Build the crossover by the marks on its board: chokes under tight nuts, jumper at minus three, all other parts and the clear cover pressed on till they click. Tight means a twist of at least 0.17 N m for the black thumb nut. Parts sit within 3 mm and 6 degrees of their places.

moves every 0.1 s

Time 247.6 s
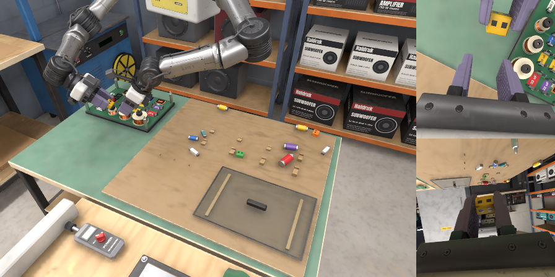C541 R413641461576564492510501599025e377604545 L431643457440580505509500600039e535586461

R481490543500486510500 L552485494500489494500
R488498557501480516500 L562493493500485491500e549483515
R493504564500476519500 L568500492501483489500e548483518
R496507565498476519500 L569503493501482489500
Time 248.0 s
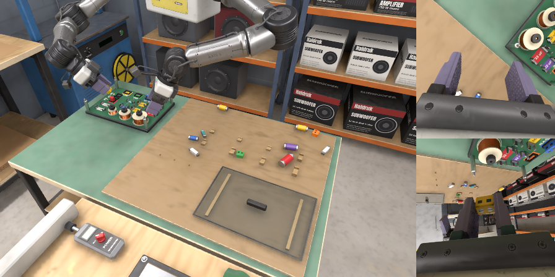C541 R408640484560579510483501598025e361603557 L456641454450587495489500599066e554579467

R497508564496475519500 L568506493502482489500
R498508563495475519500 L569507494503482489500
R499509562493475518500 L569507493504482489500
R499510561492476518500 L569507494504482489500
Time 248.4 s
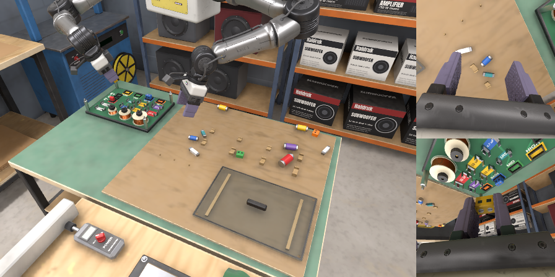C541 R407643509532593517450501587025e349601568 L484643452466593487464499593066e572575478

R499514560490476517500 L568507494504482489500
R499518557489476516500 L568507494505482490500
R499527553487476515500 L569506494506482490500
R500535547487476513500 L569506495506482490500
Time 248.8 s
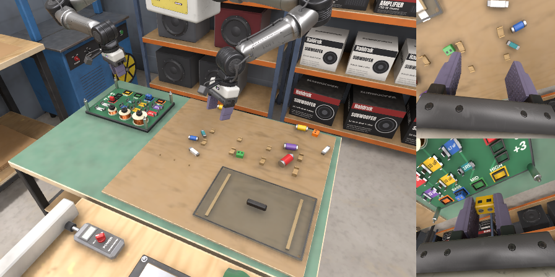C541 R406652532506600506424501565025e341601580 L512646450483598488441500581066e585571491

R501540535491478508500 L568506496507482491500
R500540522495481504500 L568506495507482492500e519493526
R500534511498485502500 L568506495508482492500e517494524
R500526505499490500500 L567507496508482493500e513496520
